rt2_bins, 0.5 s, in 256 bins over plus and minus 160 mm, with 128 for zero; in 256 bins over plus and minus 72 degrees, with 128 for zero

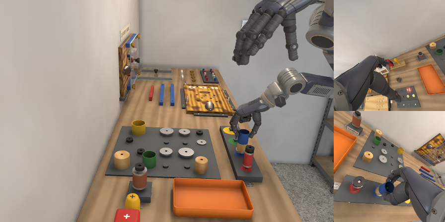R 325 -207 106, 0 -1 -100, 84 -54 0, 31, tips 16 24 124, 24 70 125, 7 71 125, -10 43 56, -22 42 51. L 506 106 461, 0 0 -100, -100 0 0, 96, tips 15 12 123, 21 -106 124, 4 -106 125, -13 -107 122, -28 -104 102. Base. Camera 821 569 574, -24 -88 -41, -97 24 4

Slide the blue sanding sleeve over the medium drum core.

0 128 128 105 128 128 132 210 127 126 129 129 129 128 128 129 129 128 128 128 128 128 128 128 128 128 128 128 128 0 128 128 128 128 128 128 128 128 128 128 128 128 128 128 128 128 128 128
